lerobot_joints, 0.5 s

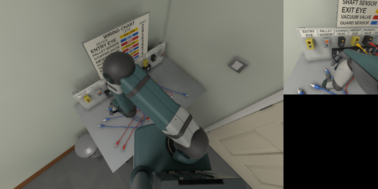R joints -51 55 132 -54 56, 321 386 138, -16 60 -79, 98 17 -8, 17, tips 17 24 107, 17 69 108, 6 44 74. Torso joints 859. Camera 4 172 941, 47 -1 -88, -2 -100 0
{"j1.pos": -51.4, "j2.pos": 54.6, "j3.pos": 131.6, "j4.pos": -53.8, "j5.pos": 56.3, "grip.pos": 18, "thumb_x.pos": 17.1, "thumb_y.pos": 24.3, "thumb_z.pos": 106.6, "index_x.pos": 17.2, "index_y.pos": 69.2, "index_z.pos": 107.6, "middle_x.pos": 6.4, "middle_y.pos": 43.8, "middle_z.pos": 74.2, "t1.pos": 858.6}

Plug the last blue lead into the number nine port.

{"j1.pos": -65.0, "j2.pos": 72.4, "j3.pos": 118.2, "j4.pos": -63.7, "j5.pos": 51.8, "grip.pos": 18, "thumb_x.pos": 17.2, "thumb_y.pos": 24.3, "thumb_z.pos": 106.6, "index_x.pos": 17.2, "index_y.pos": 69.6, "index_z.pos": 107.6, "middle_x.pos": 6.5, "middle_y.pos": 43.9, "middle_z.pos": 73.6, "t1.pos": 858.6}
